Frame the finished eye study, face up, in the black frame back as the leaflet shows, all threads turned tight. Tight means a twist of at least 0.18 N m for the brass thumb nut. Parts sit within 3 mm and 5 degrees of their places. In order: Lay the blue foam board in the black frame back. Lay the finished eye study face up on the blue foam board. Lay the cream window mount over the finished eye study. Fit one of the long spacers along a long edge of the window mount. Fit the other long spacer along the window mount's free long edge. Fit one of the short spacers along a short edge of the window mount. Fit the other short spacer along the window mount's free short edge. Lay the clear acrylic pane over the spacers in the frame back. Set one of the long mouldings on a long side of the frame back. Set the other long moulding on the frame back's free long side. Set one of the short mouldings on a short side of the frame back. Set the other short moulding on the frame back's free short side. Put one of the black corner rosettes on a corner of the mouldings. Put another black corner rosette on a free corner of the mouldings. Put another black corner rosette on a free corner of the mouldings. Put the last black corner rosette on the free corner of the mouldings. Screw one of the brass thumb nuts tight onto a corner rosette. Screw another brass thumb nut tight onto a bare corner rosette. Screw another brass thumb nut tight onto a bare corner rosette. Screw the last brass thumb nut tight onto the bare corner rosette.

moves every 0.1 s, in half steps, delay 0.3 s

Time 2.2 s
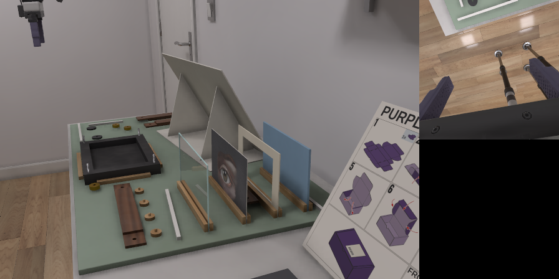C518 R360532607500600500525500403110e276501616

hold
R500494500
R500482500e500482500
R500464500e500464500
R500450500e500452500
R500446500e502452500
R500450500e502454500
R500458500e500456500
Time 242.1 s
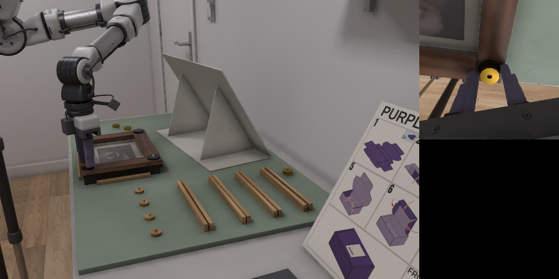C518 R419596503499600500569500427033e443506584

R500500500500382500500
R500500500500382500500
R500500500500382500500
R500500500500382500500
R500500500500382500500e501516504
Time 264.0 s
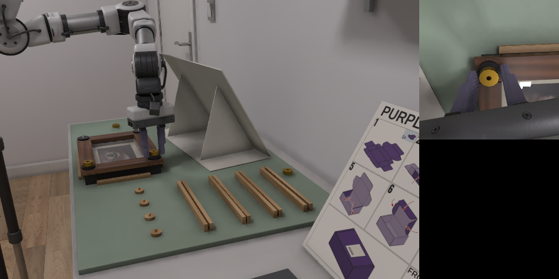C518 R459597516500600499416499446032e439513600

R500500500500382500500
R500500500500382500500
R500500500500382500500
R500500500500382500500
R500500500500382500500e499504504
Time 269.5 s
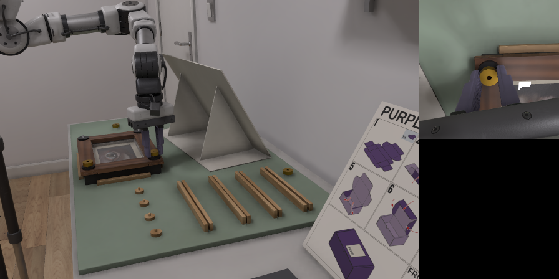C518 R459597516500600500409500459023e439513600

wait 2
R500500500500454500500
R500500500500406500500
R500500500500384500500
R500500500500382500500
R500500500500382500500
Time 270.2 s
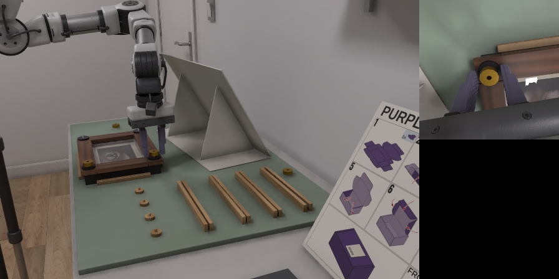C518 R459597516500600500411500455033e439513599

R500502500500382500500
R500502500500382500500
R500500500500382500500e500504502
R500498500500382500500
R500500500500382500500
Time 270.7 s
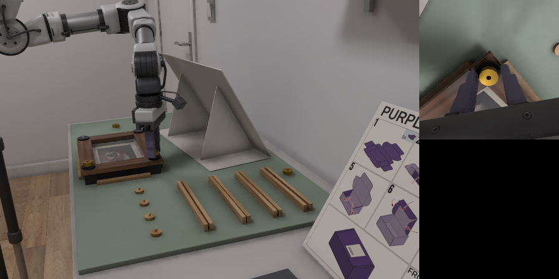C518 R459597516500600500494500400033e439512599

R500500500500382500500
R500500500500382500500
R500500500500382500500
R500500500500382500500
R500500500500382500500
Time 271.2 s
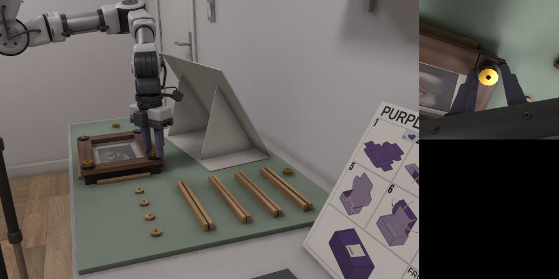C518 R459597516500600501583500444033e439512599

R500500500500382500500
R500500500500382498500e499502504
R500500500500382498500
R500500500500382500500
R500500500500382500500
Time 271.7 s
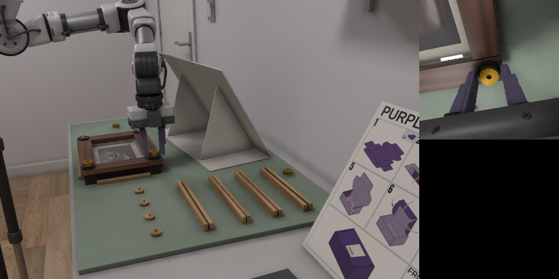C518 R459597516499600501590500543033e439511598

R500500500500382500500
R500500500500382500500
R500500500500382500500
R500500500500382500500
R500500500500382500500
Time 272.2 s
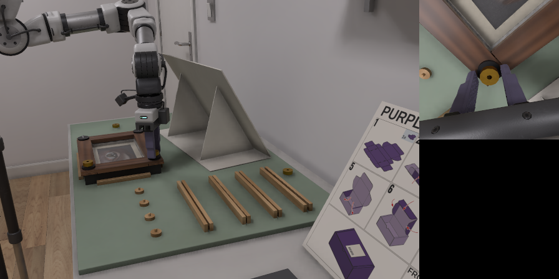C518 R459597516499600501508499600033e439511598

R500500500500382500492
R500500500500382500500
R500500500500398500500
R500500500500476500500
R500500500500560500500
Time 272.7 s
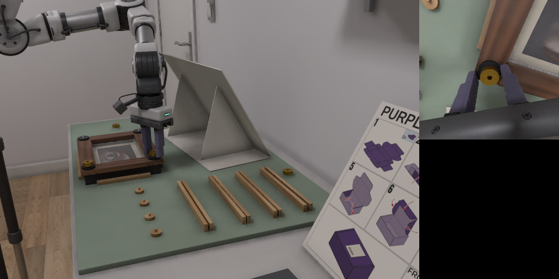C518 R459597516499600500418499557033e439509598

R500500500500608500492
R500500500500616500500
R500500500500618500500
R500500500500618500500
R500500500500618500492
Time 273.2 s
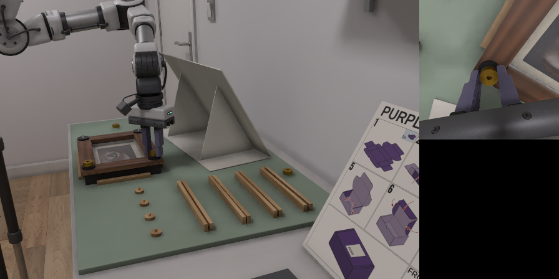C518 R459597516499600500417499556023e439509598

R500500500500618500500
R500500500500618500500
R500500500500618500500
R500500498500618500500
R500500498500618500500
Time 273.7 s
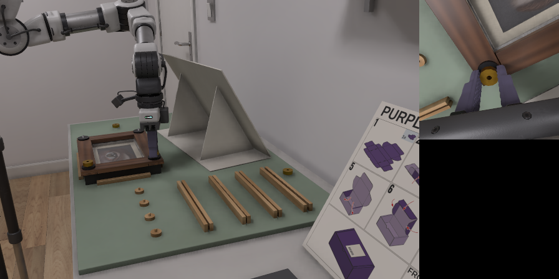C518 R459597516499600501506499600023e439510598

R500500498500618500500
R500500498500618500500
R500500498500618500500
R500500498500618500500
R500500498500618500500
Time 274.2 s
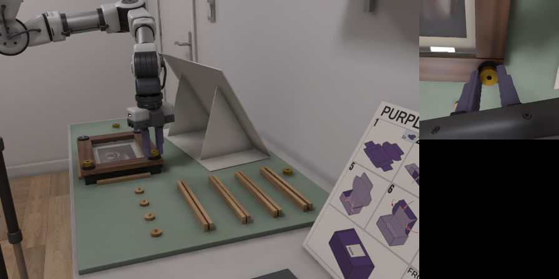C518 R459597516500600501589500545023e439511599

R500500498500618500500
R500500498500620500500
R500500498500620500500
R500500498500618500500
R500500498500618500500
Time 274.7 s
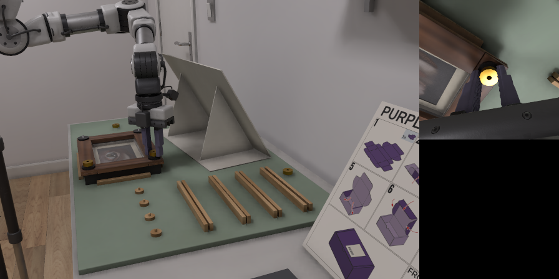C518 R459597516500600500584500446023e439512599

R500500498500618500500
R500500498500618500500
R500498500500618500500
R500498500500618500500
R500498500500618500500
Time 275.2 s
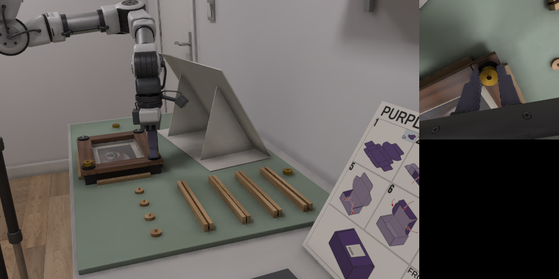C518 R459597516500600500495500400023e439512600

R500498500500610500510
R500498500500572500500
R500498500500530500500
hold
hold
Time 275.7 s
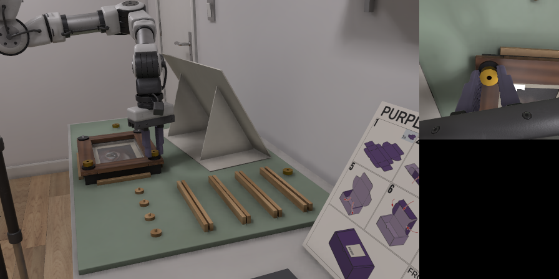C518 R459597516499600499412499452023e439513600

hold
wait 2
R500500500500454500500
R500500500500406500500
R500500500500384500500
R500500500500382500500
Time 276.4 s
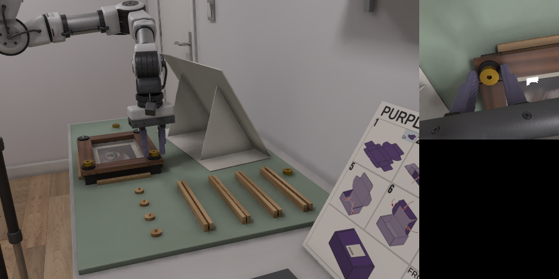C518 R459597516499600500407499464033e439513600

R500502500500382500500
R500502500500382500500
R498500500500382500500e500502502
R498498500500382500500
R500500500500382502500
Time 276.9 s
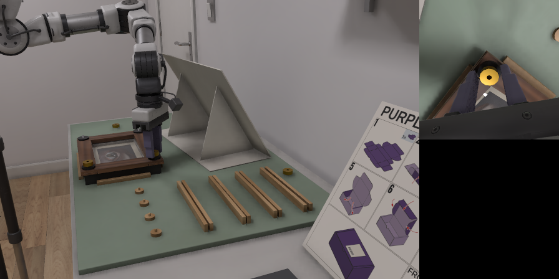C518 R459597516500600500473500404033e439512599

R502500500500382500500
R500500500500382500500
R500500500500382500500
R500500500500382500500
R500500500500382500500
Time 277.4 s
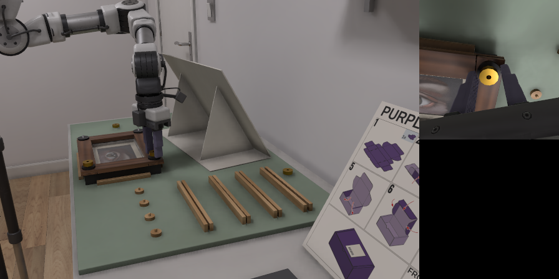C518 R459597516500600500570500428033e439512599

R500500500500382500500
R500500500500382500500e499502504
R500500500500382500500
R500500500500382500500
R500500500500382500500
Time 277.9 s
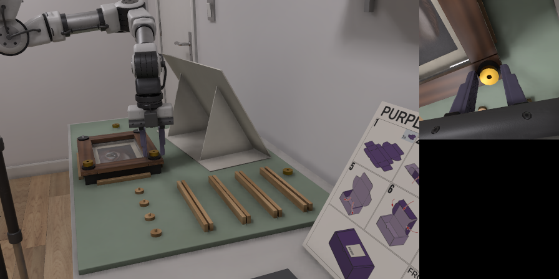C518 R459597516500600501597500524033e439511598

R500500500500382500500
R500500500500382500500
R500500500500382500500
R500500500500382500500
R500500500502382500500e500500500
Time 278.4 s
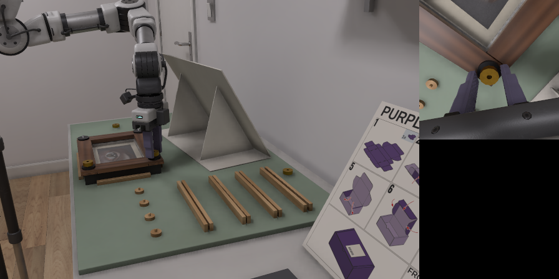C518 R459597516499600500528500596033e439511599

R500500500502382500500
R500500500500382500492
R500500500500382500500
R500500500500398500500
R500500500500474500500
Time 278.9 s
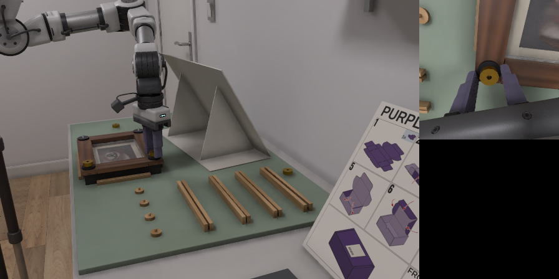C518 R459597516499600500431499573033e439510598

R500500500500560500500
R500500500500608500492
R500500500500618500500
R500500500500618500500
R500500500500618500500
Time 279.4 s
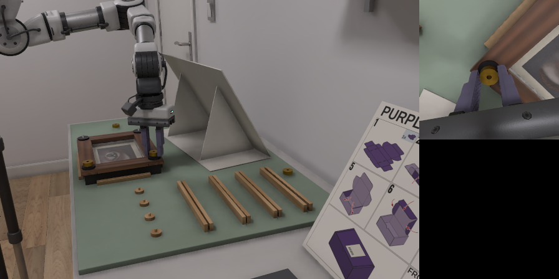C518 R459597516499600500407499537025e439509598

R500500500500618500492
R500500500500618500500
R500500500500618500500
R500500500500618500500
R500500500500618500500
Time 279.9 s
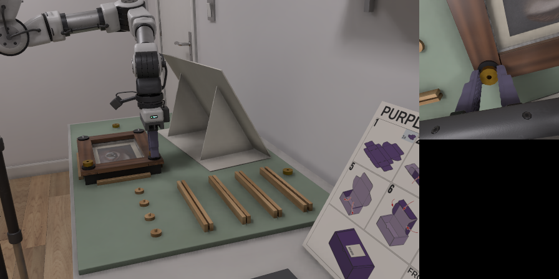C518 R459597516499600501485499599023e439510598

R500500500500618500500
R500500500500618500500
R500500500500618500500
R500500500500618500500
R500500498500618500500
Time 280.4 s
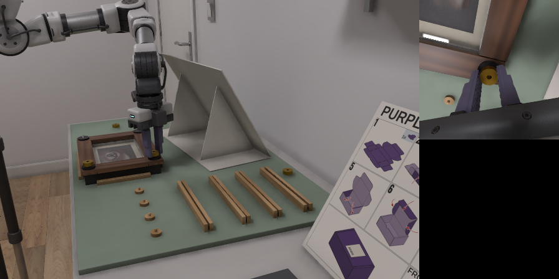C518 R459597516500600501578500563023e439511599

R500500498500618500500
R500500498500618500500
R500500500500618500500
R500500500500618500500
R500500500500618500500
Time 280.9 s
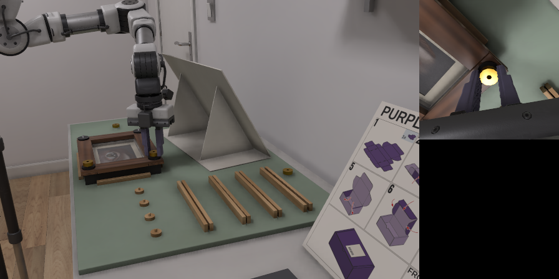C518 R459597516500600501594500465023e439512599

R500500498500618500500
R500498498500618500500
R500498498500618500500
R500498500500618500500
R500498500500618500500
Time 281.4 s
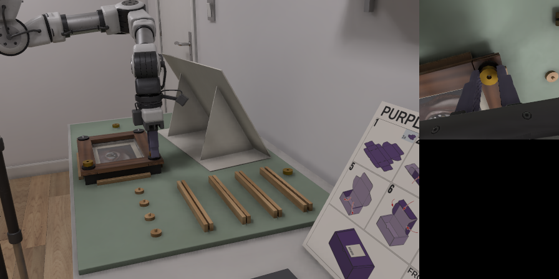C518 R459597516500600500517500401023e439512600

R500498500500618500500
R500498500500610500510
R500498500500572500500
R500498500500530500500
hold
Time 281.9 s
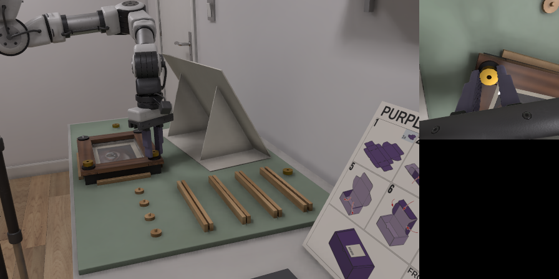C518 R459597516500600499423499436023e439513600

hold
hold
R500500500500454500500
R500500500500408500500
R500500500500384500500
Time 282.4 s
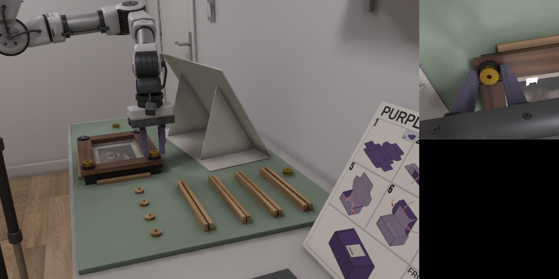C518 R459597516499600499407499463033e439513600

R500502500500382500500
R500502500500382500500
R500500500500382500500
R500500500500382500500
R500500500500382502500
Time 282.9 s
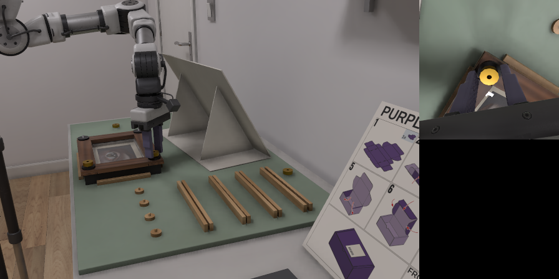C518 R459597516500600500464500407033e439512600

R500500500500382502500e500502502
R500500500500382500500
R500500500500382500500
R500500500500382500500
R500500500500382500500
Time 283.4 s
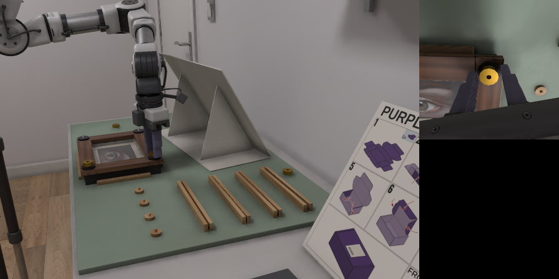C518 R459597516500600500562500422033e439512599

R500500500500382500500e500500502
R500500500500382500500
R500500500500382500500
R500500500500382500500
R500498500500382500500
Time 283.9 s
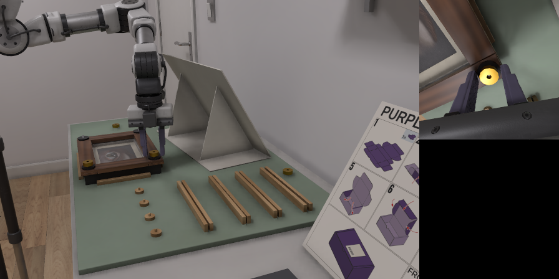C518 R459597516500600500599500514033e439511599

R500500500500382500500e500502502
R500500500500382500500
R500500500500382500500
R500500500500382500500
R500500500500382500500
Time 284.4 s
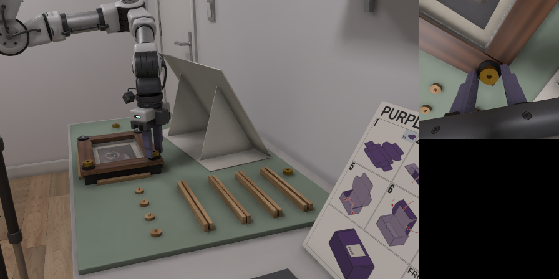C518 R459597516499600500538500593033e439511599

R500500500502382500500
R500500500502384500500
R500500500500384500492
R500500500500382500500
R500500500500396500500
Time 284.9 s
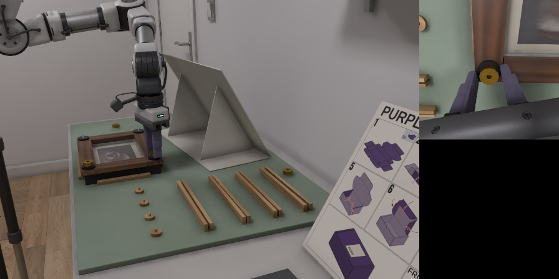C518 R459597516499600500439499579033e439510598

R500500498500472500500
R500500500500556500500
R500500500500604500492
R500500500500614500500
R500500500500614500500
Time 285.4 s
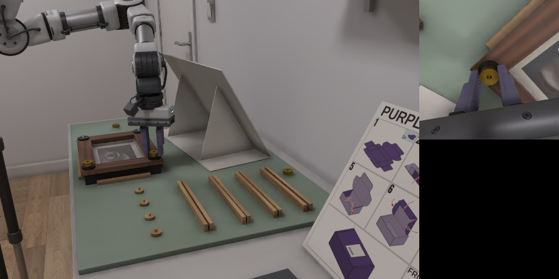C518 R459597516499600500404499528025e439508598

R500500500500614500500
R500500500500614500492
R500500500500614500500
R500500500500614500500
R500500500500614500500
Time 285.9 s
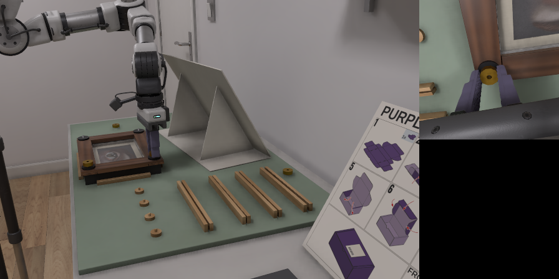C518 R459597516499600501471499596023e439510598

R500500500500614500500
R500500498500614500500
R500500498500614500500
R500500498500614500500
R500500498500614500500
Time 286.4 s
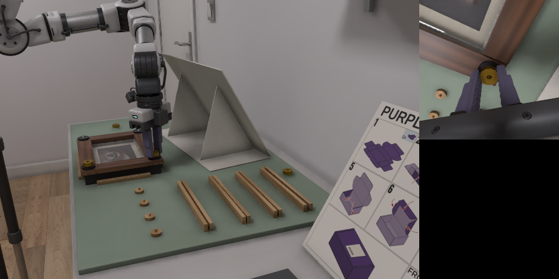C518 R459597516500600501565499576023e439511599

R500500498500614500500
R500500498500614500500
R500500498500614500500
R500500498500614500500
R500500498500614500500
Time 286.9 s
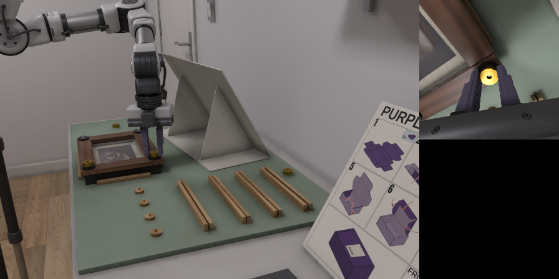C518 R459597516500600500599500486023e439511599

R500500498500616500500
R500500498500616500500
R500500498500614500500
R500500498500614500500
R498500500500616500500
